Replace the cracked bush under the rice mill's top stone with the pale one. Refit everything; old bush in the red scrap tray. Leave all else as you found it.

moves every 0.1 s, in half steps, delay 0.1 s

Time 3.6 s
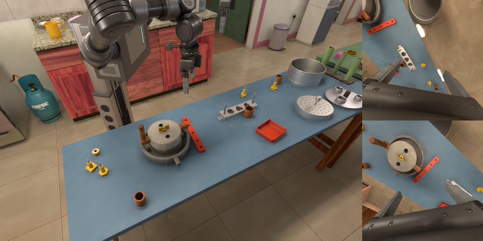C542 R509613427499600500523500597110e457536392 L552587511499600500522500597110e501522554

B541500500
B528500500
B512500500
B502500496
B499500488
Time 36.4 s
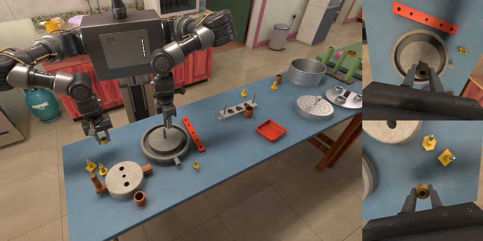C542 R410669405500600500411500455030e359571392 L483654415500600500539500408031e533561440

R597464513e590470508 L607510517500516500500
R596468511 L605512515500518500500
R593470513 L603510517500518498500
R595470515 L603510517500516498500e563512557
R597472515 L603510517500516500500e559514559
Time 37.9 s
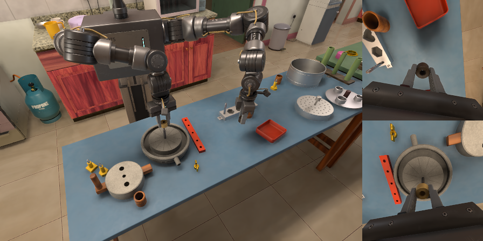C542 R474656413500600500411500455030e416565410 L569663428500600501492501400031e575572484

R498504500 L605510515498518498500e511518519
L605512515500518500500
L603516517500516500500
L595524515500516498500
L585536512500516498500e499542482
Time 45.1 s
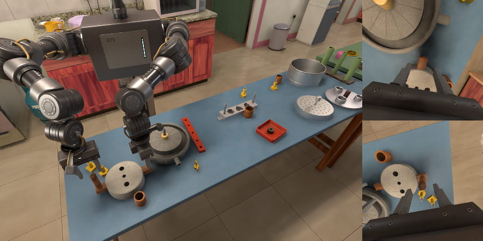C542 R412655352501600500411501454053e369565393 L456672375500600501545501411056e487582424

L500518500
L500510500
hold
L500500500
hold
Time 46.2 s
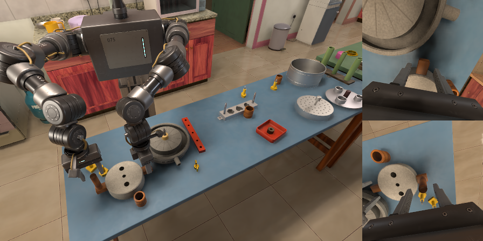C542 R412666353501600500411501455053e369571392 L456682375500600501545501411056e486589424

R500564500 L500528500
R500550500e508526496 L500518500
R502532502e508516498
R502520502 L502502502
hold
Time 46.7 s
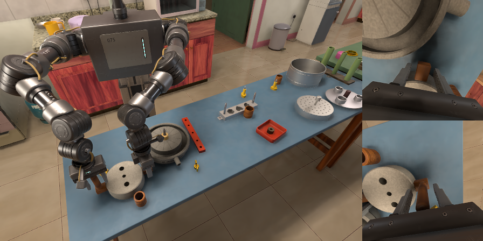C542 R413676353500600500411500455053e371578391 L456685375500600501545500411056e486592424

R500502500
R500500500500500500460 L500500500500500500460
R500500500500500500460 L500500500500500500460
R500498502500500500460 L500500502500500500460
R500498502500500500460 L500500502500500500460
R500498500500500500467 L500498500500500500463
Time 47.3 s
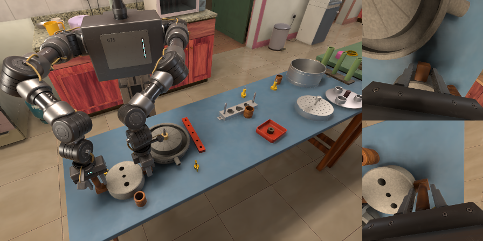C542 R413676353501600500411501455026e371579391 L456685375500600501545500411031e486592424

R502500500
R502496500 L500496500
R502482500 L500480500
R502460500 L500458500
R502430504 L500430504
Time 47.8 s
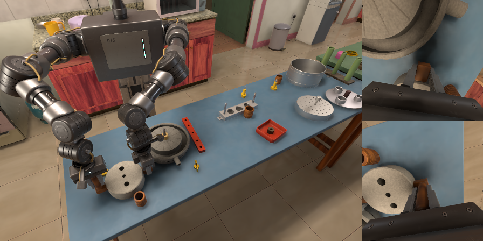C542 R413673352500600501411501455022e370576391 L457682375500600501545501411030e486590424

R503408512 L503408510
R515404525 L513404523e544428508
R526414535 L524414535e560434511
R536428546 L534428546e569432517
R543436554 L541436552e573430524
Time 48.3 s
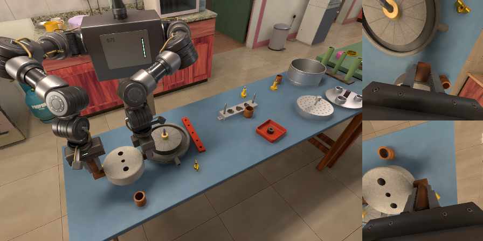C542 R417652359500600500411500455022e370562394 L461661381500600501545500411030e499573426

R547446562 L547444562e579442528
R549452567 L547452566e581458530
R551460569 L549458569e580464534
R553464569 L551462571e576464538
R553468569 L551466569e566452543
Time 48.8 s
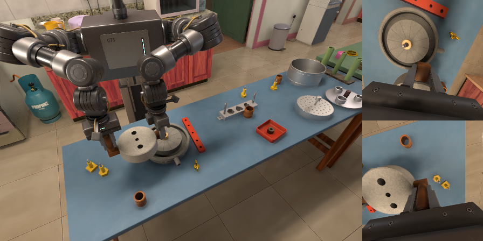C542 R431641376500600500411500455022e375554398 L475650398500600501545500411030e520561435

R553468569 L551468569e564452547
R553470571e541466524 L550470573e566466547
R553474571e545466528 L550474573500498502500e566478547
R553484571e545480522 L550482573e564486547
R549496567e543496514 L549494567e560498545
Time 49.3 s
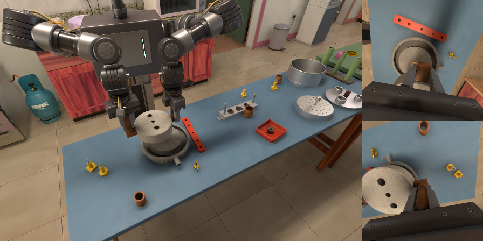C542 R446636394500600500411500455022e387548403 L490645417500600500546500411030e538553447

R536512548e534508508 L534510548500500500500e543508528
R521524529e524518499 L519524529e525516513
R507522512500498500500e514516497 L505522512e512516501
R500514504e506510496 L498514504e504512498
R498504502e502504498 L496504502e500506498
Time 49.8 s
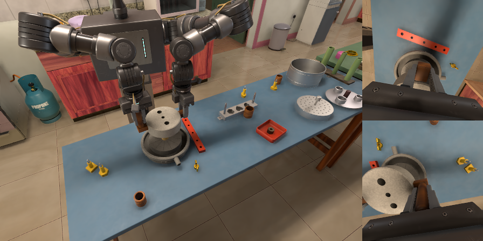C542 R451642401500600500411500455022e392551403 L495651424500600501546501411030e545557450

hold
hold
R500494504
hold
hold
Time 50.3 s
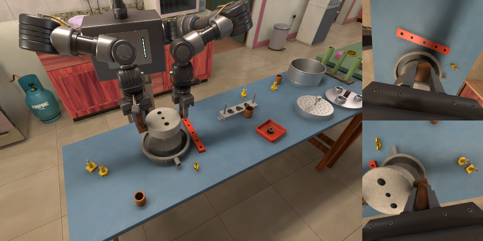C542 R452642401500600500411500455022e393552403 L495651424500600501546500411030e545557450

R498506504 L496504504
R498516506 L496516506
R498522506 L496522504
R498522502 L498524502
R500530502 L498530502e499520490
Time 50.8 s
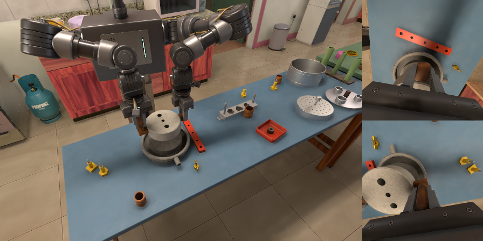C542 R451647402500600500411500455022e393555402 L495656424500600500546500411030e545561448

R500536504 L498536502e497524488
R500534502 L498534502e495528488
R500532502 L498530502e497528490
R500528502 L498526502e498522492
R500524504 L498524502e494520492
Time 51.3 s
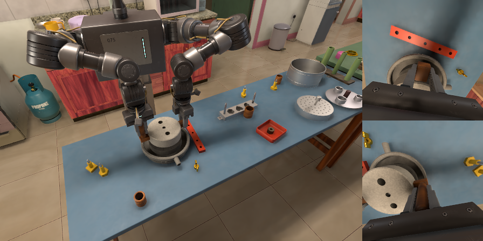C542 R451659402500600500411500455022e395563399 L495668424500600501546500411030e544569445

R500516504 L498516502e498514496
R502508502 L500508502e498508498
R500502502 L498502502e498502498
Le500498500
R500500502
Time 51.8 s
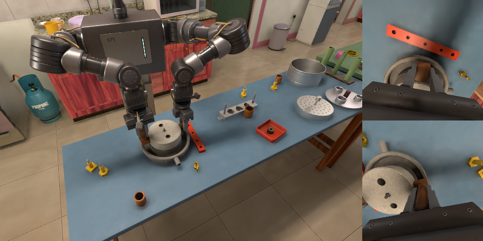C542 R451661402500600500411500455022e396565399 L495670424500600500546500411030e544571444

hold
R500504502500500500530 L498504502500500500526
hold
hold
hold
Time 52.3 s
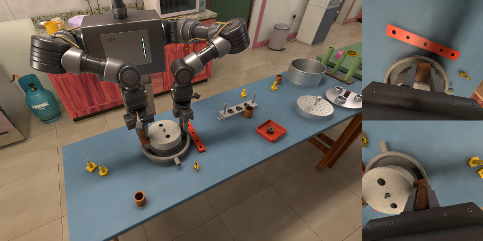C542 R452662402500600500411500454037e396565399 L495670424500600500546500411030e544571445

hold
hold
hold
hold
R500496500 L502496500
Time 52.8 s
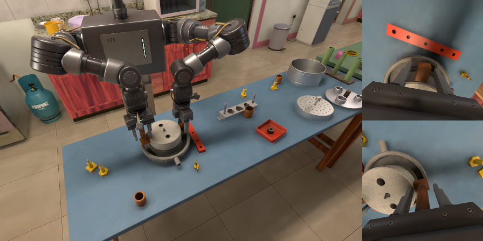C542 R451662402500600500411500455052e396566399 L495671424500600500546500411056e544572444

R500480500 L502478500
R500458500e494466508 L502456498500502500513
R500436502e489450513 L505440486500506500500
R498422502e485446515 L510438468500512500500
R490418498e477444515 L519458441500516500500
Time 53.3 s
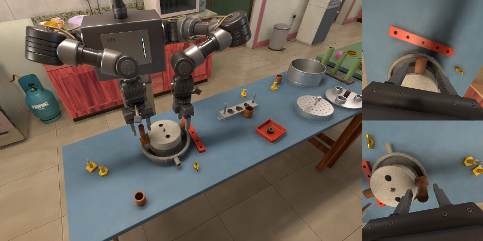C542 R451649402500600500411500455052e394556401 L496659421500600500541500409069e544563447

R480424491e469448512 L528486415500516500500
R455452478e450466501 L533510404500516500500
R430480466e428484488 L533526402500518500500
R416506462e421500482 L531538405500518500500
R412522460e421510480 L528544411498518500500
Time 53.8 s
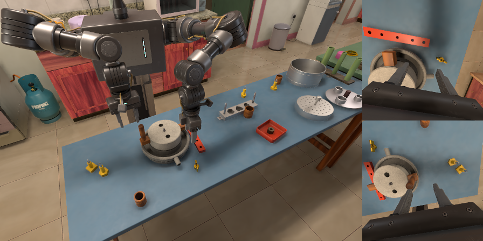C542 R437638396500600500411500455052e379548401 L504662396499600501526501403069e538567441

R414530462e423518480 L528558423498518498500
R422530466500500500500e431518485 L523566437498516498500
R441524475 L514562461498512500500
R459516482 L507550482498510500500
R474510491 L502534494e496532494
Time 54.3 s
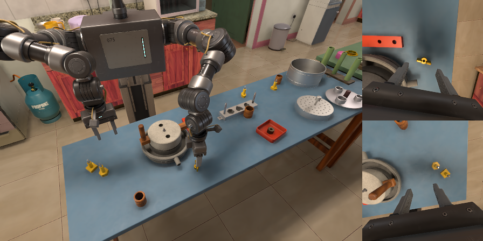C542 R419645387501600500411501454052e362553397 L509677382500600501513501401069e529578434

R484506495 L502522500e502524498
R492502498 Le504514500
L500504500
hold
R500500500
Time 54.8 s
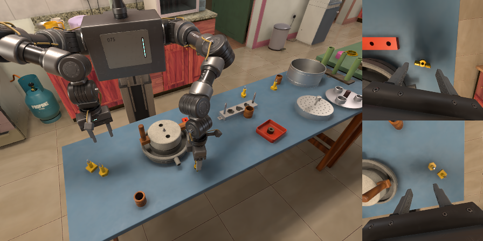C542 R416646387500600500411500455052e360553397 L509680382500600500512500401069e529582433

L500502502
L498516500500496500500
L498532500500492500500
L498538500
L500534498
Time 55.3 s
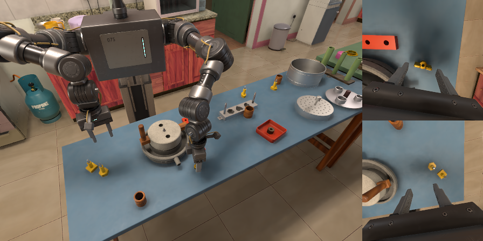C542 R416646387500600500411500455052e360553397 L509685382500600500516500401069e528586433

L500528500
L500518500
hold
hold
L498500500500500500460
